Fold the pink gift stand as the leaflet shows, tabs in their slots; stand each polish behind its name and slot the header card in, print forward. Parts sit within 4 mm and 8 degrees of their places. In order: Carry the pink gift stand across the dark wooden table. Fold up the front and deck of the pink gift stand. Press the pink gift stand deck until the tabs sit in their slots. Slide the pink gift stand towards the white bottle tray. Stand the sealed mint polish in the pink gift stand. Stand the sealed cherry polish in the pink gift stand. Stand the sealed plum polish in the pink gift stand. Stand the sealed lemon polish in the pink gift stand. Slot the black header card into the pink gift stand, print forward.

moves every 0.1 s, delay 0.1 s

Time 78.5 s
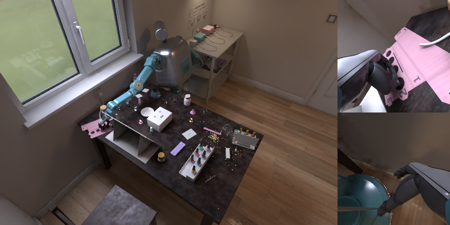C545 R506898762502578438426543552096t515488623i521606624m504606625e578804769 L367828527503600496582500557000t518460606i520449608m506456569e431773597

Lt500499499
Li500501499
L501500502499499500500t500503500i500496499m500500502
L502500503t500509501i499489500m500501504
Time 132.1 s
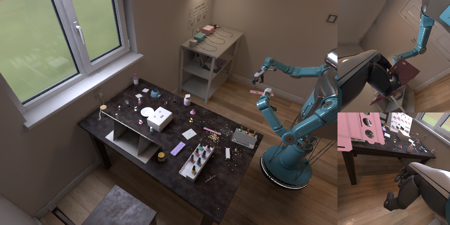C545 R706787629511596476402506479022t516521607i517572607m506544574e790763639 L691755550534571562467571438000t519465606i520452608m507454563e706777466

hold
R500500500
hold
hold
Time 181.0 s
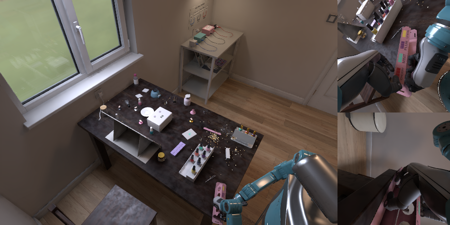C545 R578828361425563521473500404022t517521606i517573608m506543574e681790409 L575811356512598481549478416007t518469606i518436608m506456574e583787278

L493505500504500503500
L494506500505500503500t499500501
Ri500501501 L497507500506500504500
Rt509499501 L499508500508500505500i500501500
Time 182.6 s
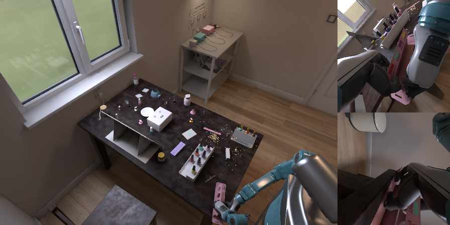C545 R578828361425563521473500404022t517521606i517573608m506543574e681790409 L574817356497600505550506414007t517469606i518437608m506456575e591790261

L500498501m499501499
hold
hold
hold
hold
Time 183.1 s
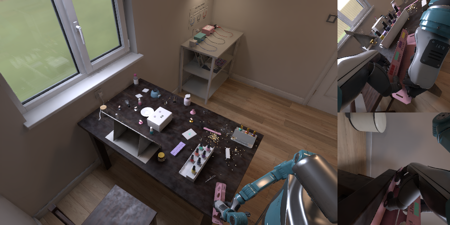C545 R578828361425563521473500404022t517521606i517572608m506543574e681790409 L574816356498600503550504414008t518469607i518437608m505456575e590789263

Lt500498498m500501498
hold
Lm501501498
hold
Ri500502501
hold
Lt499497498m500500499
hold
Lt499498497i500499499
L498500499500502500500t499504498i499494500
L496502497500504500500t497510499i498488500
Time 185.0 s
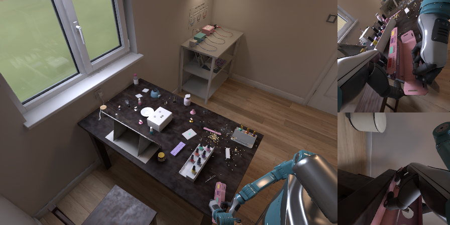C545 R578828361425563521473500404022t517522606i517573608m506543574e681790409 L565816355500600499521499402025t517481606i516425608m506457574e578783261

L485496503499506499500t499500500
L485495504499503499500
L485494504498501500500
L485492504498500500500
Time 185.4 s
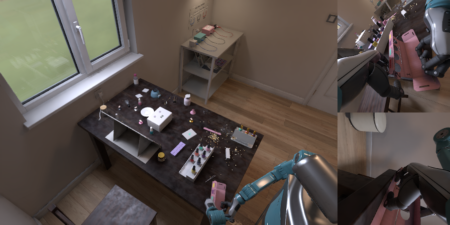C545 R578828361425563521473500404022t517521606i517573608m506543574e681790409 L559814356500600497512497401026t516481606i516425608m506456574e572779263

L487489503498500499500
L490486502498500500500
L496484502498500500500
L501484500498500500500
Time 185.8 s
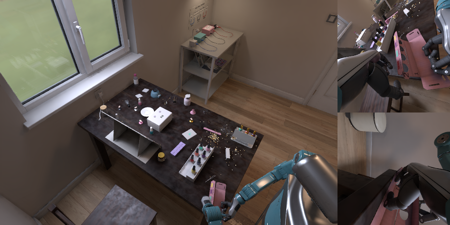C545 R578828361425563521473500404022t517521606i517573608m506543574e681790409 L554809357500600494512494401026t516481606i516425608m506456574e568776267

L502489500
L501496500
hold
hold
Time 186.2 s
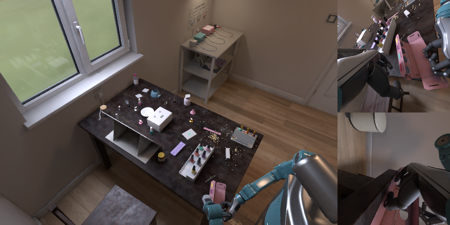C545 R578828361425563521473500404022t517521606i517572608m506543574e681790409 L555805357500600493512493401026t516481606i516425608m506456574e566774268

Ri500501502
hold
hold
hold
Ri500502501
hold
L499500500
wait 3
L500502505499499499500i500502499
L502503510498498499500t501494500i501507499
Ri500502501 L502504513497498500500t502489500i502512500
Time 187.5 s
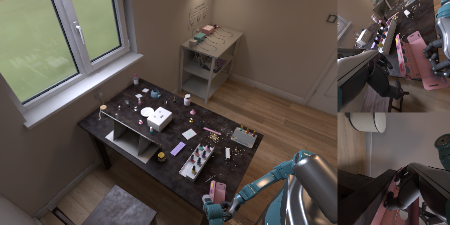C545 R578828361425563521473500404022t517521606i517572608m506543574e681790409 L555805357501600492513492401025t516481606i516426608m506456574e566774269

L502504512497498500500
L502504511497498500500t501493500i501505500
L502504511498498500500t500498501i499500500
L502505507t499502499i500505498m500500499
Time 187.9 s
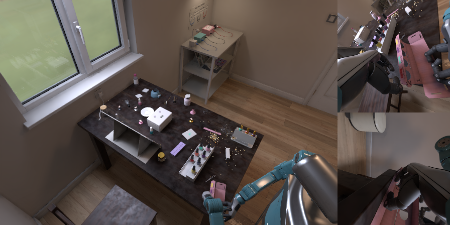C545 R578828361425563521473500404022t517521606i517572608m506543574e681790409 L556807362502599488516488402010t518471606i518437608m506456574e566775276

L503506502t500504500i500501500m500500501
L504507499t500498500
L506506498t501495499i501503499m500500499
L513503496503498500500t500499500i500499500m499500500
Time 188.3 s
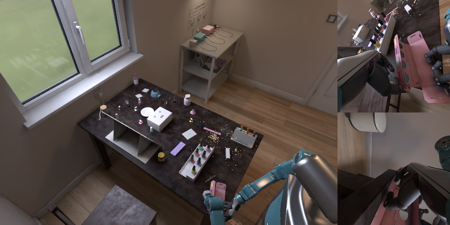C545 R578828361425563521473500404022t517521606i517573608m506543574e681790409 L558809364502599487517487402010t517472606i518438607m506456574e567776277

L519501495507497501500t500499499i500501499m500500499
L521501494509498502500t500500501i499498501m500500501
L520504495509499501500i499497502
L512505497i499497503
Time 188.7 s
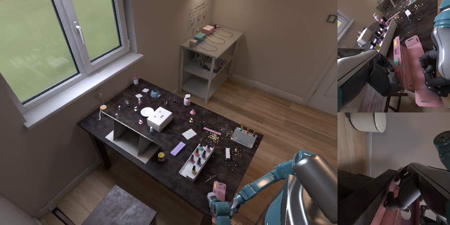C545 R578828361425563521473500404022t517521606i517573608m506543574e681790409 L565809362500600496520496402006t517469606i518440606m506456574e572779271

L505505499501500500500i499496503
L501505500i499496503
hold
Li499495504
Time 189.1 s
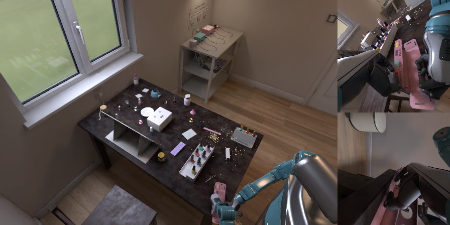C545 R578828361425563521473500404022t517521606i517573608m506543574e681790409 L568809362499600502520502402006t517468606i518439606m506457574e574781268

hold
hold
Li499495504
Ri500502500 Li499496503
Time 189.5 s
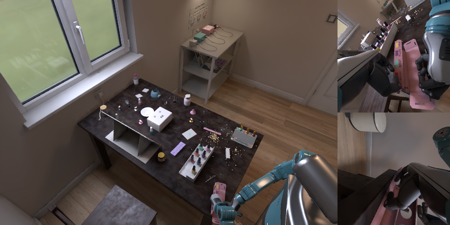C545 R579828361425563521473500404022t517521606i517573608m506543574e681790409 L568809362500600502520502402007t517468607i518437608m506456574e574781268

hold
hold
Ri500502501 Li499498501
hold
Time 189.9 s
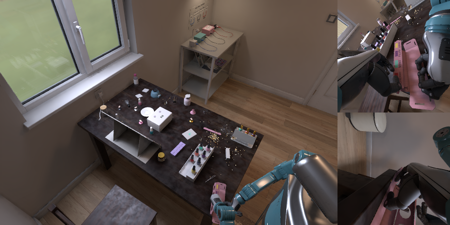C545 R578828361425563521473500404022t517521606i517573607m506543574e681790409 L568809362500600501520501402008t517469607i517436609m506456574e574781268

hold
hold
Li500499501
Li500499500
hold
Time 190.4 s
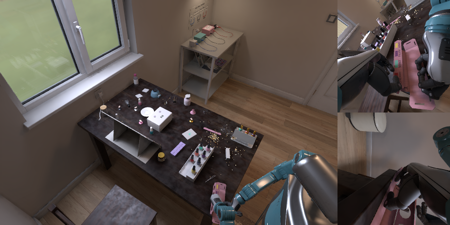C545 R578828361425563521473500404022t517521606i517573607m506543574e681790409 L568809362500600501520501402008t518469607i517436609m506456574e574781268

hold
Li499500500
hold
Ri500501502 L499502500500500500500
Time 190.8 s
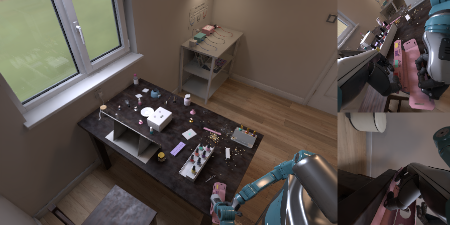C545 R578828361425563521473500404022t517521606i517573607m506543574e681790409 L568809362500600501520501402008t518469607i518436608m506456574e574781268

Li500500501
hold
hold
Li500501500
hold
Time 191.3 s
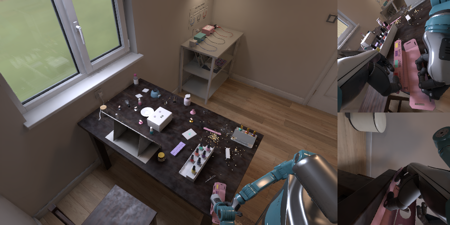C545 R579828361425563521473500404022t517521606i517572608m506543574e681790409 L568809362499600502520502402007t518469607i518436608m506456574e574781268

hold
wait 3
Li500501500
Rt508498502
hold
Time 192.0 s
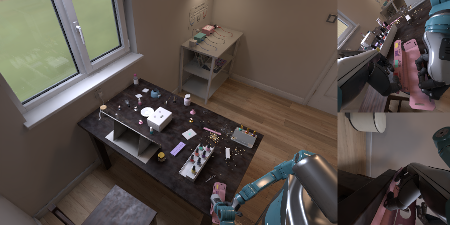C545 R579828361425563521474500404022t517521606i517572608m506543574e681790409 L568809362499600502520502402007t518469607i518437608m506456574e574781268

hold
hold
hold
Ri500502501
Li500501501
hold
hold
hold
Li500501500
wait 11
Li499500500
hold
hold
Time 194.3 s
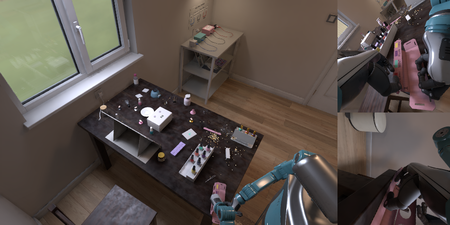C545 R579828361425563521473500404022t517521606i517573608m506543574e681790409 L568809362499600502520502402007t518469607i518438608m506456574e574781268

L500503499500500500500
Rt508499502 L505506498503500501500
L511510497507501501500
L512512496509502501500i499499501
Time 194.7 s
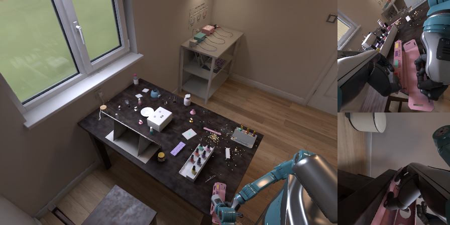C545 R579828361425563521473500404022t517521606i517573608m506543574e681790409 L570810361499600505520506402006t518469607i518438607m506456574e575782266

L510514496510502502500
L508515497510502502500
L506516498509503502500
L503516499507503501500
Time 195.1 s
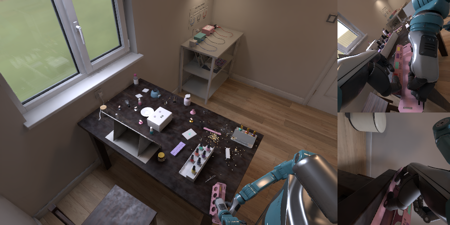C545 R579828361425563521473500404022t517521606i517573608m506543574e681790409 L574815360497598520517520404006t518469607i518438607m506456574e582784257

L501515500505503501500
L499513500504502501500i499498502
L499510500
L499500500499500500500
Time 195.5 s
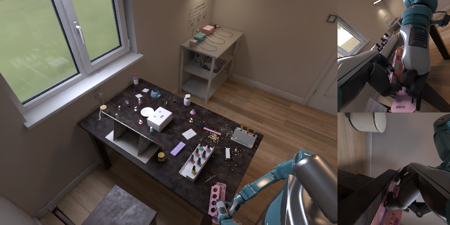C545 R579828361425563521473500404022t517521606i517573608m506543574e681790409 L575820360496596528513528405007t518469607i518438607m506456574e585784253

L499490501496498499500
L501485501494497499500i499498501
L503486500493497499500
L502492500
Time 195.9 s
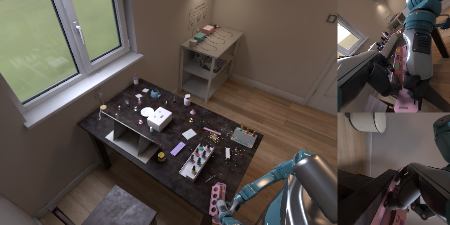C545 R579828361425563521473500404022t517521606i517573608m506543574e681790409 L575816360496598522516522404007t518469607i517436609m506456574e584785255

L500497500
Li500501499
hold
hold
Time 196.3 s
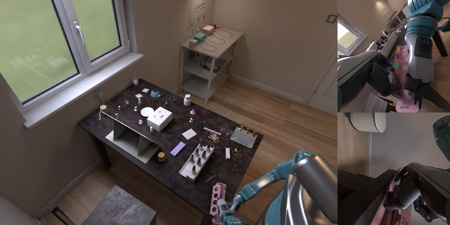C545 R579828361425563521473500404022t517521606i517573608m506543574e681790409 L576814360496598519517520403008t518469607i517436609m506456574e584785256

Li500501499
Li500501499
hold
hold
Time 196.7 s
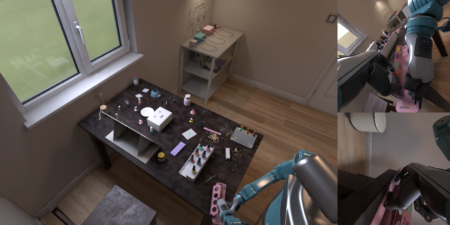C545 R579828361425563521473500404022t517521606i517573608m506543574e681790409 L576814360496598519517520403007t518469607i518437607m506456574e584785256

Rt508498502
Ri500501500
Li500500501
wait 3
R502510501 L498500501499500499500t500501500
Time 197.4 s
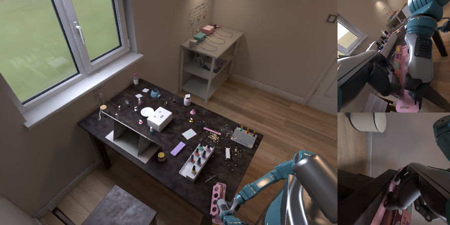C545 R578828361425563521473500404022t517521606i517573607m506543574e681790409 L576814360496598519517520403007t518469607i518437608m506456574e584785256

R502505501499499498500 L493496502495503499500t500506500i499493500
R502499501i500500501 L488491502491507499500i499492500
R504497500500499499500 L486488502489512499500i499492500
R507498499i500499500 L486489501490515499500i499498500
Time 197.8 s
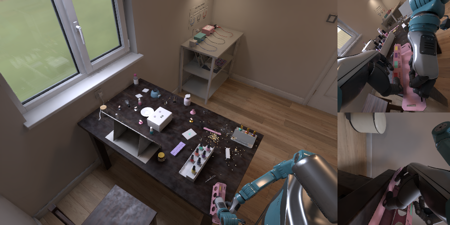C545 R579827361426564520474500403023t520521607i517573608m506543574e681790410 L572812360498599511510511401015t518473607i517431608m506456574e578783260

R509500498t502499500 L486494501492516499500i500501500
R510501498 L488501501494516500500
R507504499 L493508501497516500500
R504506499t499501500 L498512500498515500500
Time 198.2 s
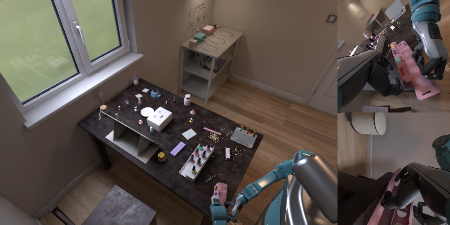C545 R583826360426564520475501403024t522520607i517573608m506543574e684789410 L567811360500600500486500401016t518475607i517431608m506456574e568775266

R502507499t498501500 L505511498499510500500
R501508500t498501500 L511509497
L513508497
Rt501501501 L512508497
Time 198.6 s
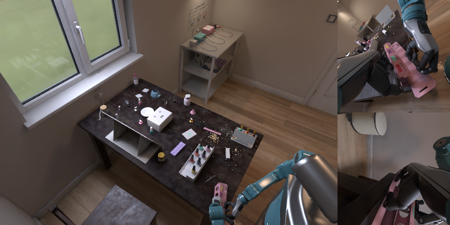C545 R583828360426564520475501403022t517521606i517573608m506543574e685789410 L570815359499600499474499403016t518475607i517431608m506456574e567775267

L511509497t499500500
L509509498
L507509498
L507508498
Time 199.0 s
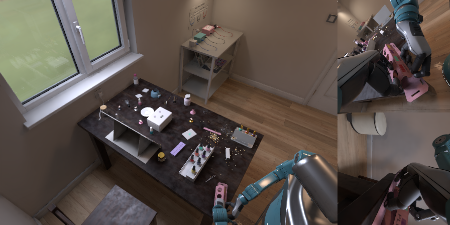C545 R583828360426564520475500403022t516521606i517572607m506543574e685789410 L574818358499600499475499403016t517474607i517431607m506456574e569777265

L505507498
L504506498
L503504499
L502502500
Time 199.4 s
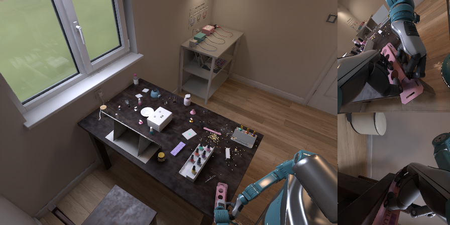C545 R583828360426564520474500403022t516521606i517572607m506543574e685789410 L576820358499600499475499403016t517474607i517431607m506456574e571778264

hold
Li500500501
hold
hold
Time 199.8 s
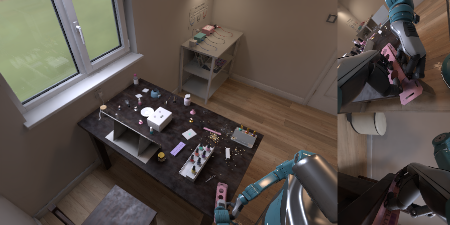C545 R583828360426564520474500403022t516521606i517572607m506543574e685789410 L577821358500600499475499403016t517475607i517432607m506456574e571778264

hold
hold
Ri500501501
hold
hold
Li500499501
hold
Rt503501501
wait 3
R500501500 Li499498502
R500497500
R500496500
